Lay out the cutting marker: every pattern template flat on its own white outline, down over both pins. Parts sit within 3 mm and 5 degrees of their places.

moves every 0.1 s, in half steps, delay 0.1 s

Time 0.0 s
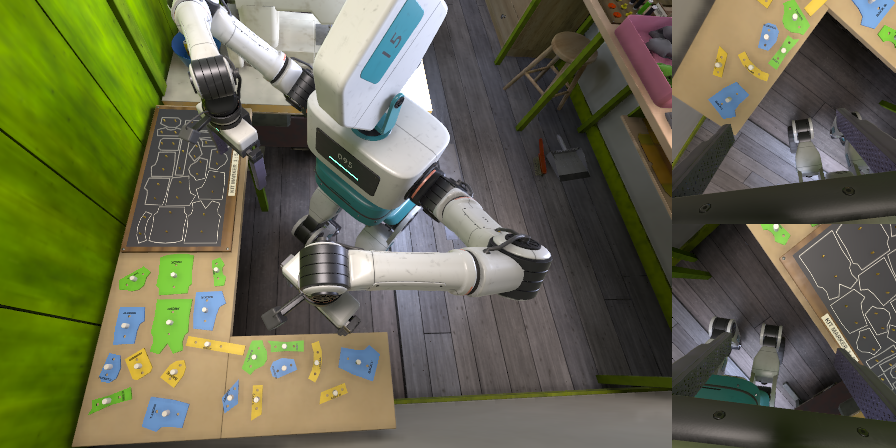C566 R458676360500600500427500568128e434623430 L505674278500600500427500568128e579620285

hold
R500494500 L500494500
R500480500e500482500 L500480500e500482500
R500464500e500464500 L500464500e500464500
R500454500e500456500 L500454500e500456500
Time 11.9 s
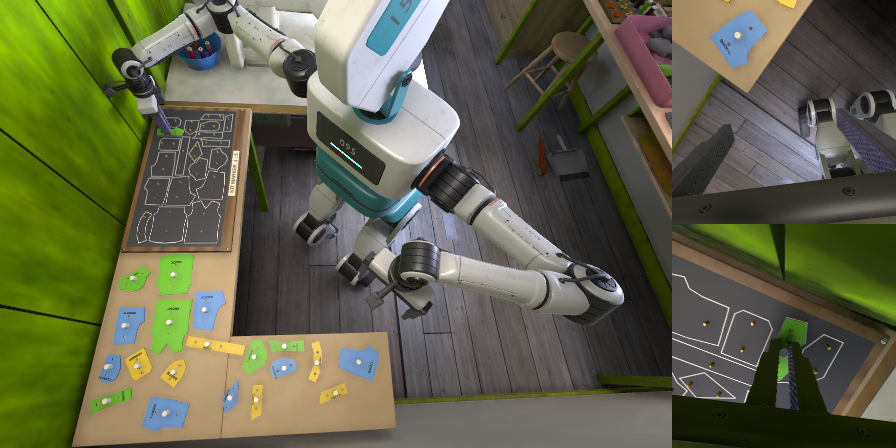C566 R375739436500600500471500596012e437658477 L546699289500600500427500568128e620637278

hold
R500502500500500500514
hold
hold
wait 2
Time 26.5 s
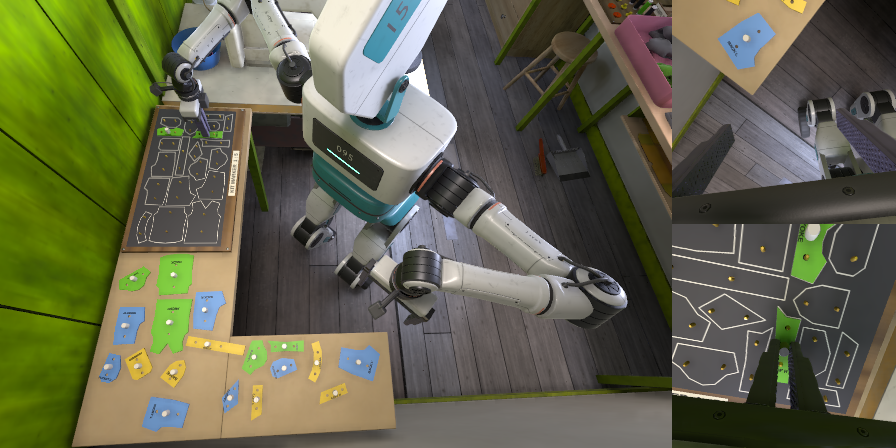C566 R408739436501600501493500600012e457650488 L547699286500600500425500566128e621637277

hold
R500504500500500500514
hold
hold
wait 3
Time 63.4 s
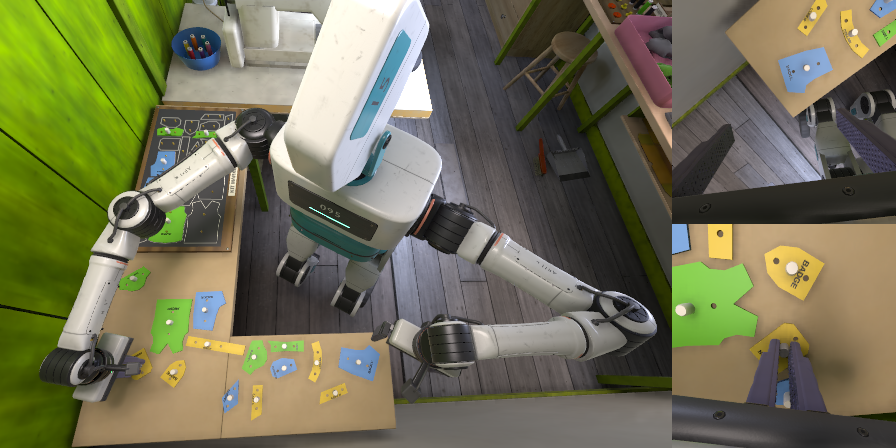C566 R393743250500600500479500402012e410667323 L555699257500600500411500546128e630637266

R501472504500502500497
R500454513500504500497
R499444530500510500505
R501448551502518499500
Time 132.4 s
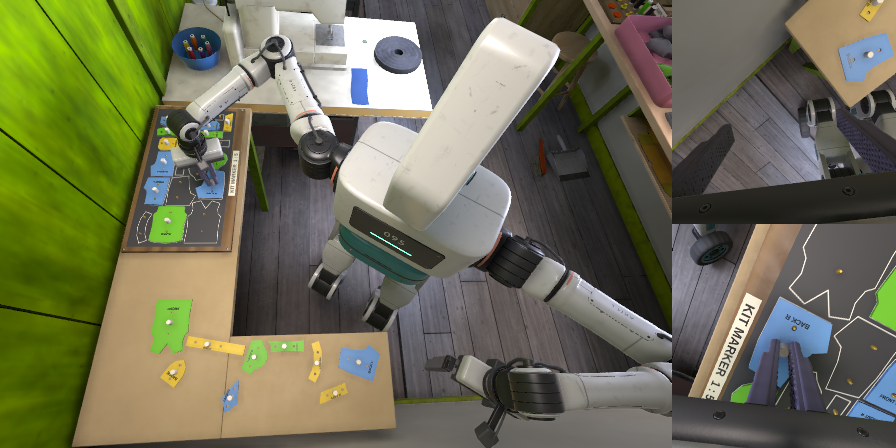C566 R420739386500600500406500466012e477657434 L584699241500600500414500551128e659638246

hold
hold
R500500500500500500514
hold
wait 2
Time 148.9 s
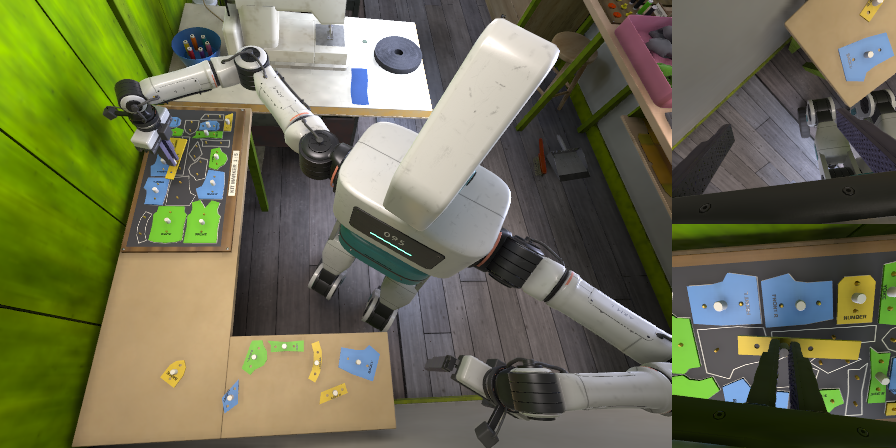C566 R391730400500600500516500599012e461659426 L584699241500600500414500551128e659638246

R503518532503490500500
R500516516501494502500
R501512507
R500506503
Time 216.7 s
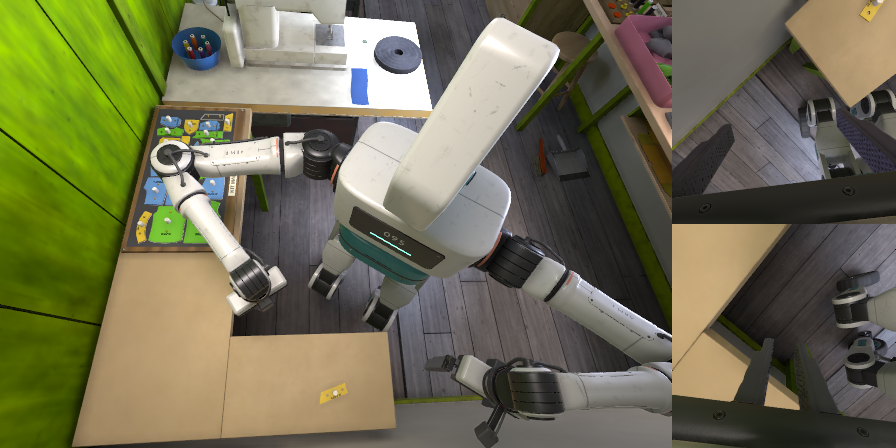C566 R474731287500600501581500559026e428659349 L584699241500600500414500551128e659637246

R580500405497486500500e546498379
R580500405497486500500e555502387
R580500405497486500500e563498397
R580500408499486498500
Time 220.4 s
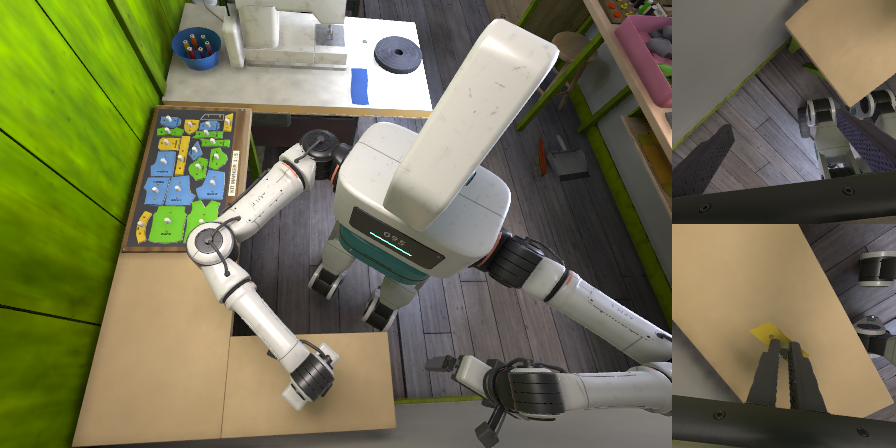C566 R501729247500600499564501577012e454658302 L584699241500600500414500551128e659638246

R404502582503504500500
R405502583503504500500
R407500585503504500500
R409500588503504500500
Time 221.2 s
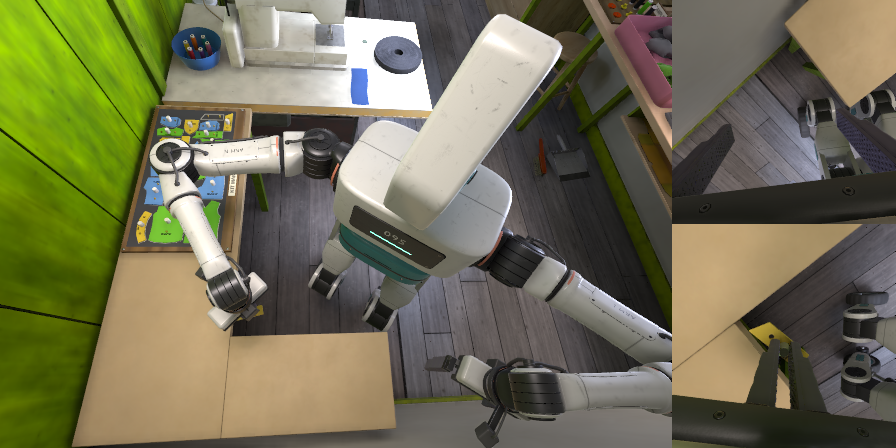C566 R460729285500600499568500573012e428658349 L584699241500600500414500551128e659637246

R424500599501504502500e505504628
R426500602501504502500
R432500606503506500500
R434500609
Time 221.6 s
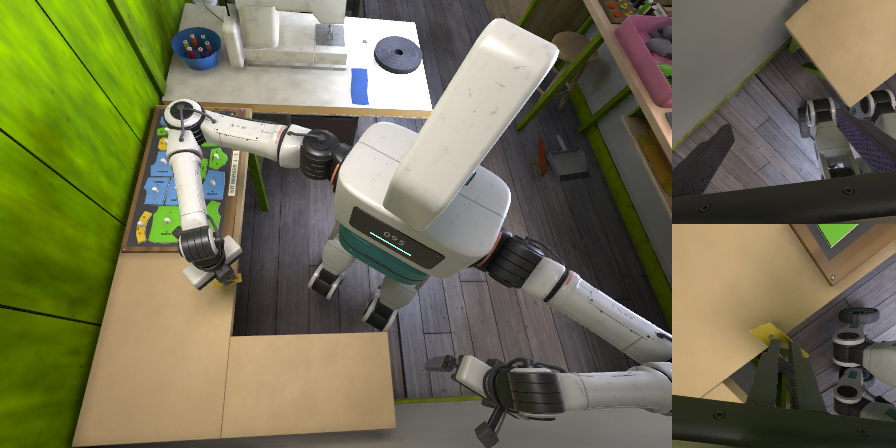C566 R444729307500600499571500571012e429659378 L584699241500600500414500551128e659638246

R437500609500504500500
R441500611500504500500
R445500613503504500500
R449500614503504500500
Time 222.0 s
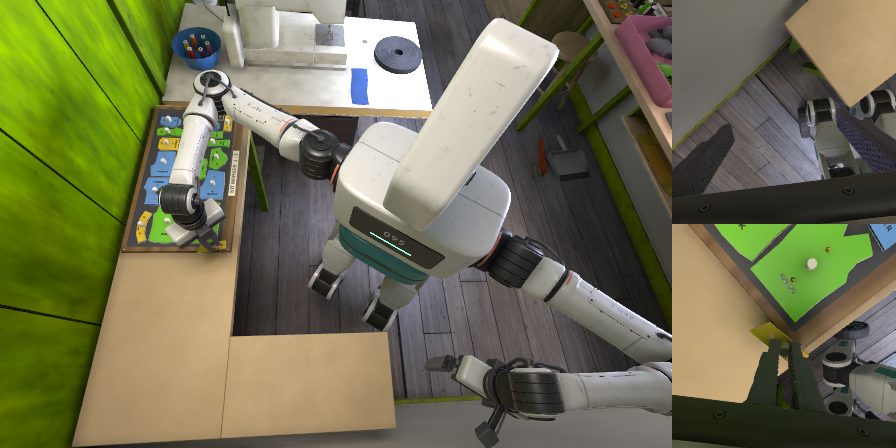C566 R431729332500600499573500569012e440661404 L584699241500600500414500551128e659638246

R453500616501506502500e574512577
R456500619
R460500618501504502500
R464500620503504500500
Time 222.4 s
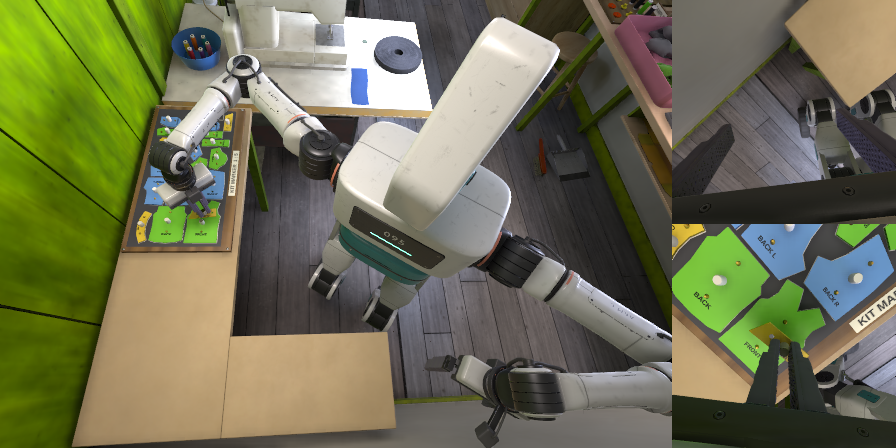C566 R420729358500600499575500566012e456663422 L584699241500600500414500551128e659638246

R467500620503504500500e563506539
R471500622501504502500e565508535
R477500623501504502500e560506529
R480500623502504499500e549498522
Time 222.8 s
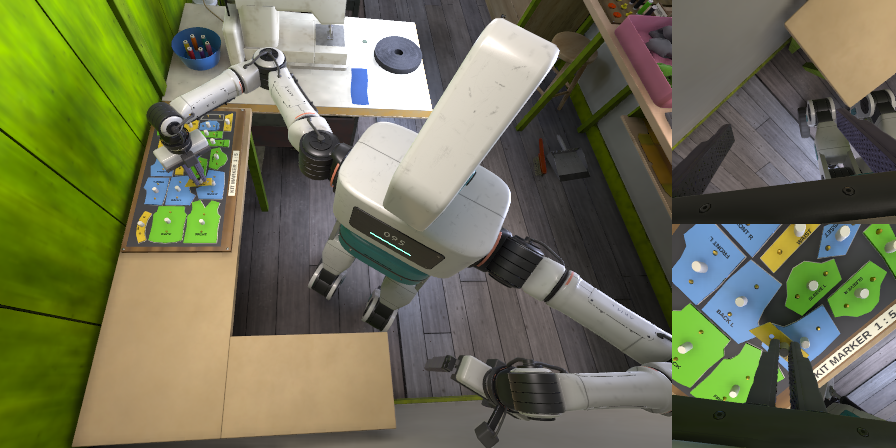C566 R414729385500600499577501564012e471664431 L584699241500600500414500551128e659638246

R482500623502504499500e542496517
R486500625501504502500e540498514
R489500625501504502500e535502510
R494500624503504500500e521498506
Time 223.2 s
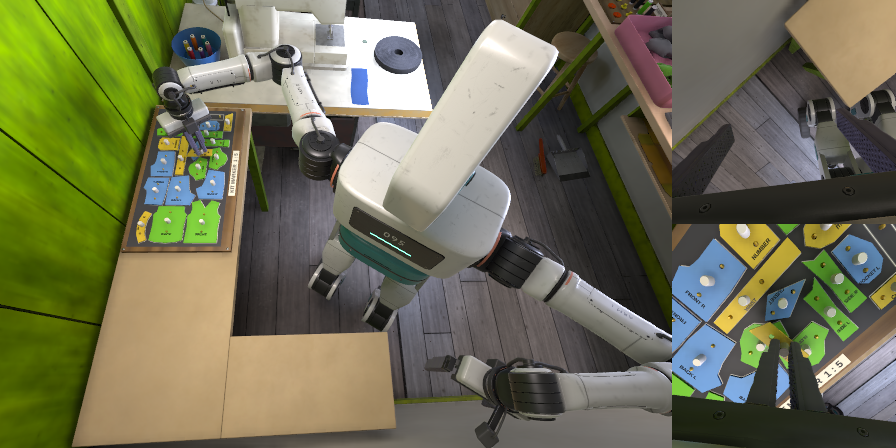C566 R410729416500600499579501561012e483664436 L584699241500600500414500551128e659637246

R496500625503504500500e517498504
R500502619501504502500
R502504610501504502500
R501508592
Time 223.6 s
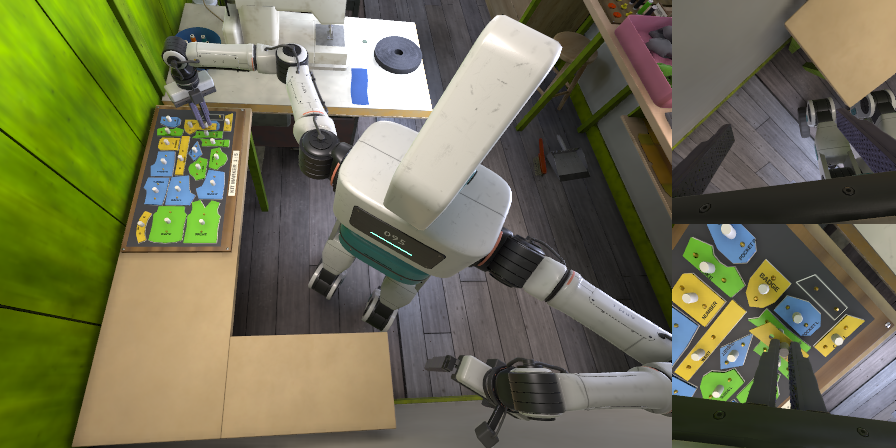C566 R410729439500600499581501558012e485663436 L584699241500600500414500551128e659637246

R501512574503502500500
R502516556
R501518538503502500500e493510498
R501518523e496514498
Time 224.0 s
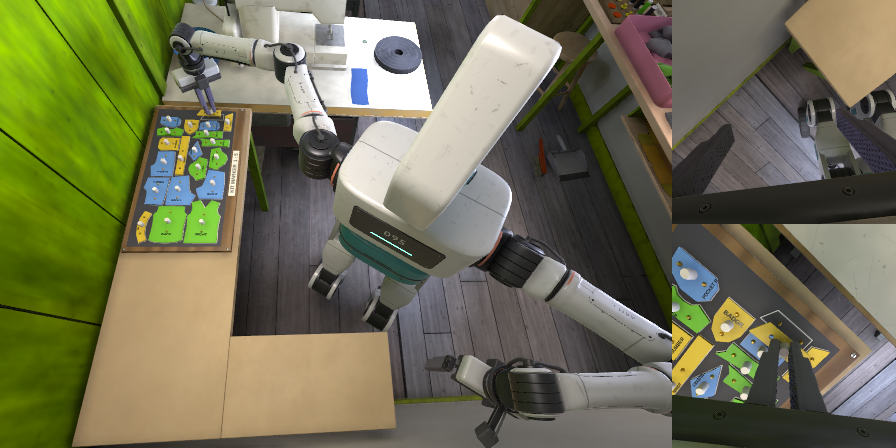C566 R411732454500600500582500557012e484663436 L584699241500600500414500551128e659637246

R499516511
R501510504
R500504500
hold
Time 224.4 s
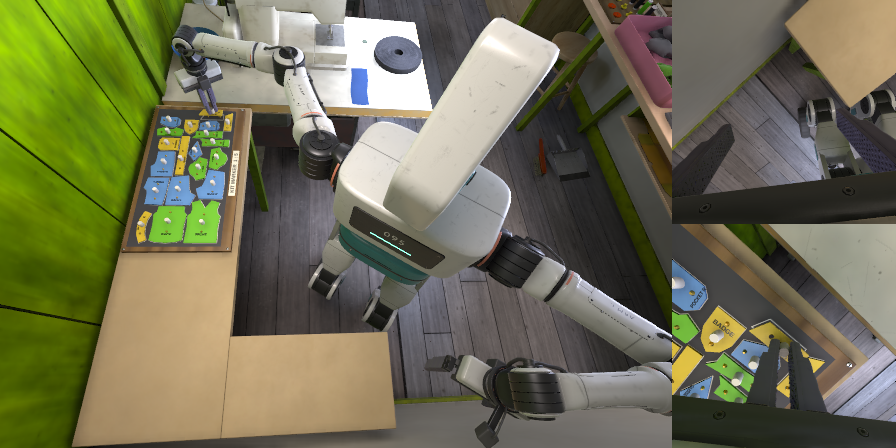C566 R411735457500600500582500557012e483665436 L584699241500600500414500551128e659638246

hold
R499506498
R499512498
R500516500
R500516500
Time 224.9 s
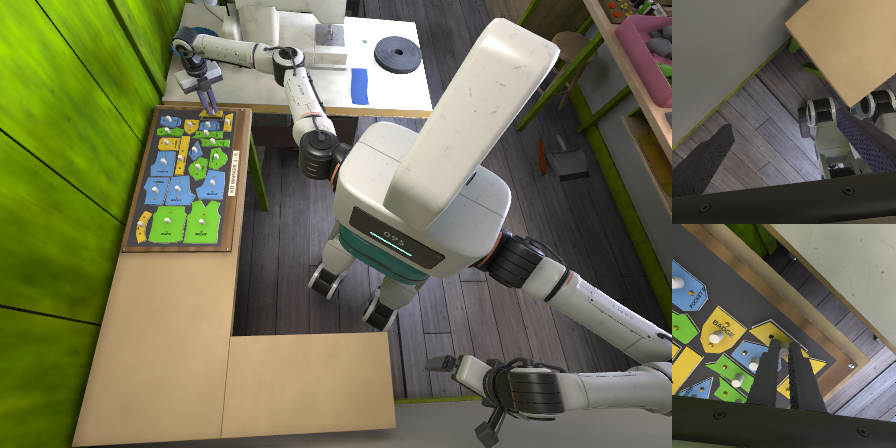C566 R411736457500600500582500557012e483666436 L584699241500600500414500551128e659638246

R500514500
R500510500
R500506500
hold
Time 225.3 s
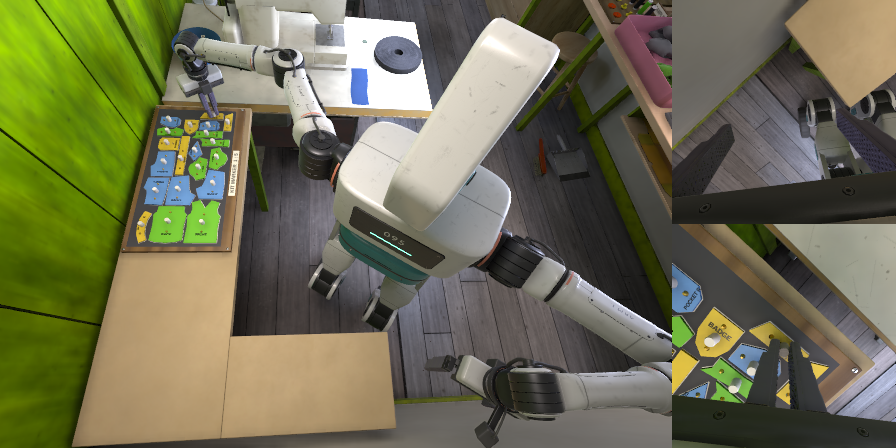C566 R411739457500600500582500557012e483667436 L584699241500600500414500551128e659638246

hold
hold
R500500500500500500514
hold
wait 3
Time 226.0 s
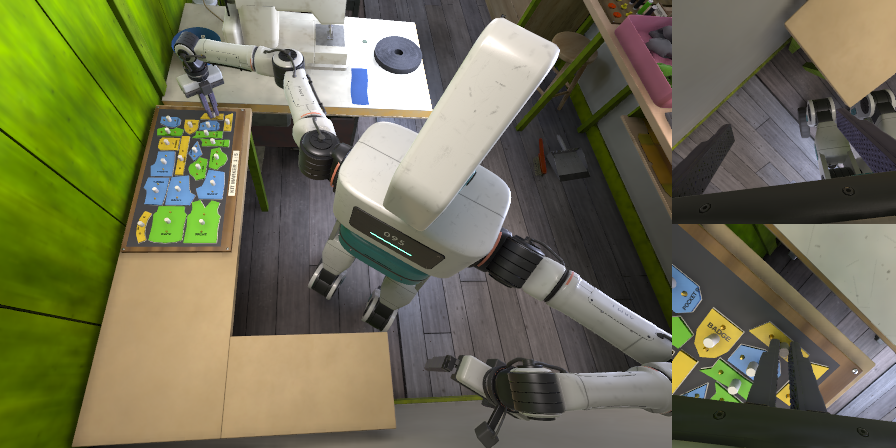C566 R411739457500600500582500557019e483667436 L584699241500600500414500551128e659638246

hold
R500498500
R500494500
R502484499
R502466499
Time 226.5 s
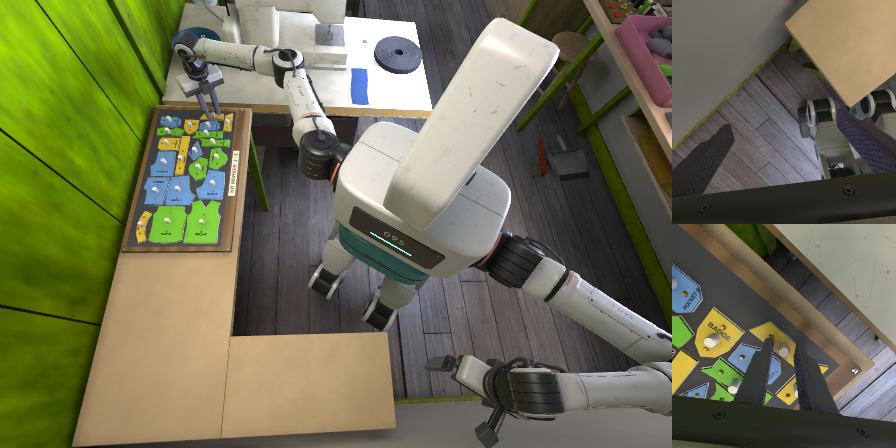C566 R411739457500600500582500557026e483667436 L584699241500600500414500551128e659638246

R500454500
R500454500
R500466500
R500484500
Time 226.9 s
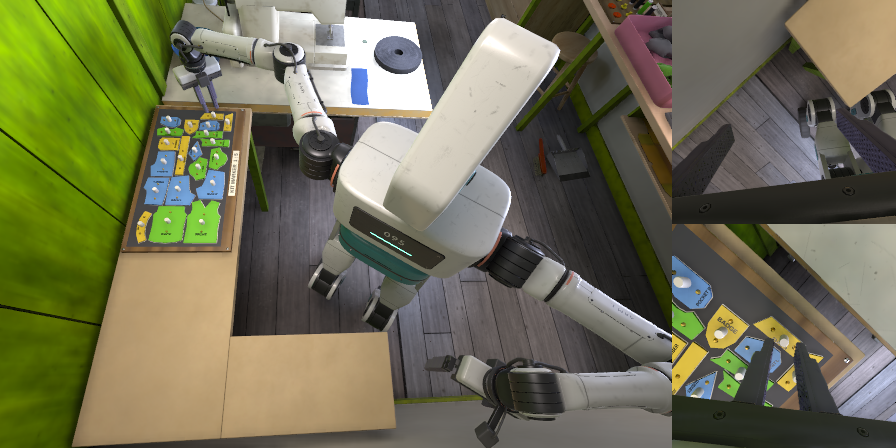C566 R411730457500600501582500557026e483662436 L584699241500600500414500551128e659638246

hold
hold
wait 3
R498500501
hold
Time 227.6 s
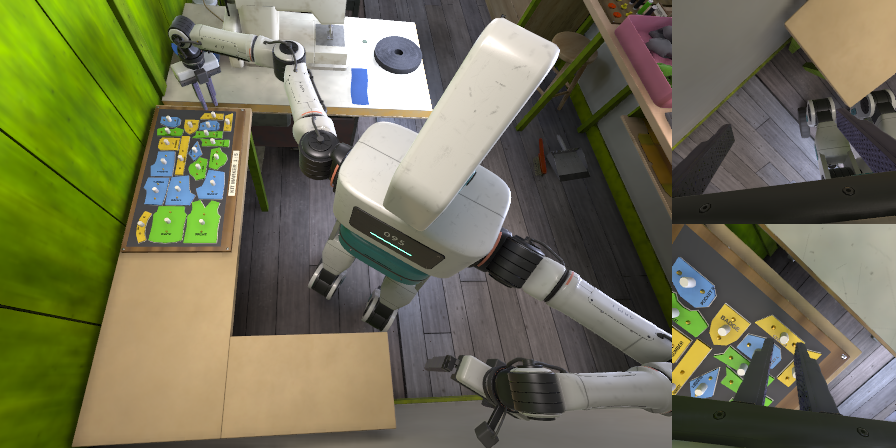C566 R411728457500600500582500557026e483661436 L584699241500600500414500551128e659638246

hold
hold
R505484493500500500540e507500502
R511466488500500500540e514494504
R517450483500500500540
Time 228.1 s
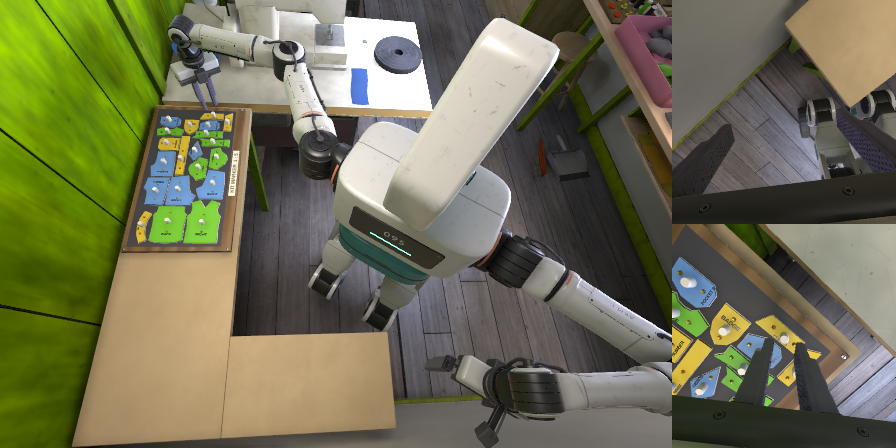C566 R411727456500600500582500557026e484661436 L584699241500600500414500551128e659638246

R520442481500500500540
R522438479499500498540
R520440481499500498540
R516454484500500500540
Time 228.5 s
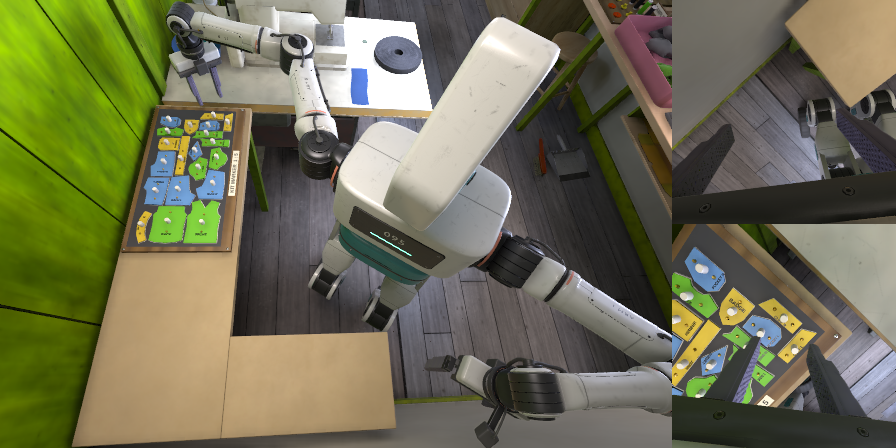C566 R415715452500600501582500557066e488656437 L584699241500600500414500551128e659637246

R511468488500500500540
R505484493499500498540
R502496499499500498523
hold
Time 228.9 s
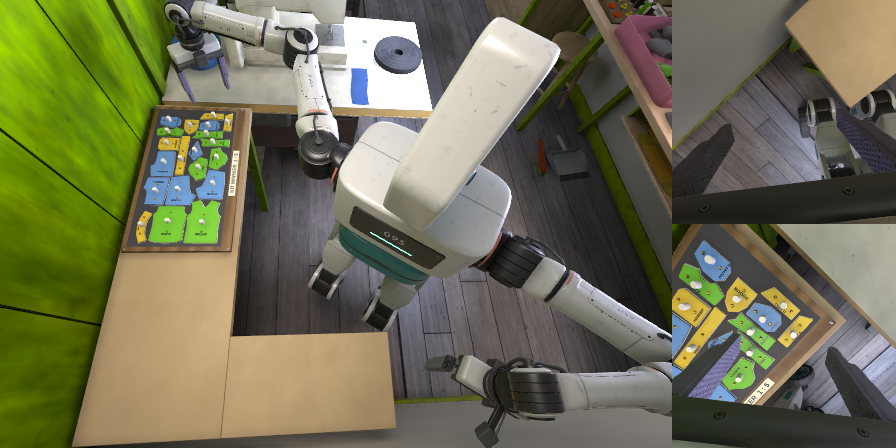C566 R418707449500600501582500557106e491653437 L584699241500600500414500551128e659637246

hold
hold
hold
hold
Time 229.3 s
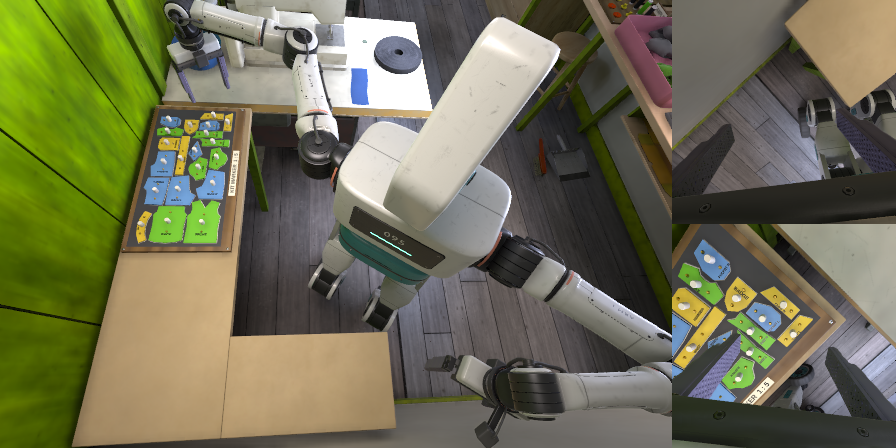C566 R418707450500600500582500557121e490653437 L584699241500600500414500551128e659638246

hold
hold
hold
hold
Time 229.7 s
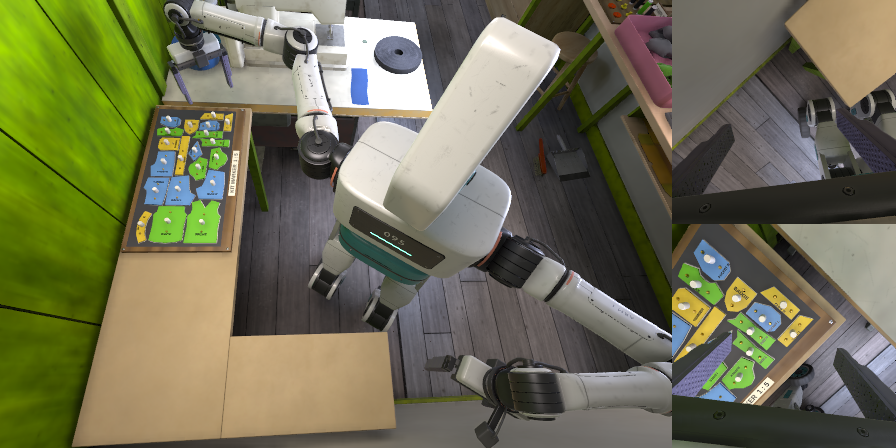C566 R418707450500600500582500557128e490653437 L584699241500600500414500551128e659638246

hold
hold
hold
hold
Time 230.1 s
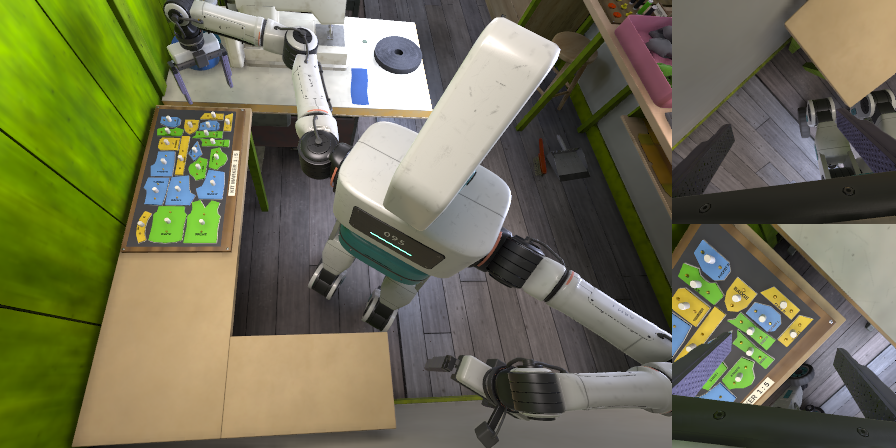C566 R418707450500600500582500557128e490653437 L584699241500600500414500551128e659638246

done
